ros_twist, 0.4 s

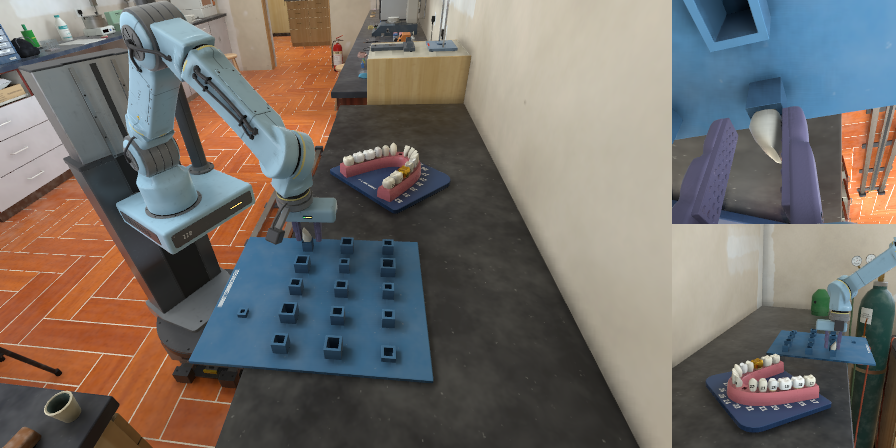R 607 9 48, -5 8 -100, -86 -51 0, 30. Camera 1017 -368 491, -51 61 -61, 79 61 -6

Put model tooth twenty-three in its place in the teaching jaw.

twist: {linear: {x: 0.000, y: 0.001, z: 0.001}, angular: {x: -0.02, y: 0.01, z: 0.00}}
gripper: {position: 0.000}
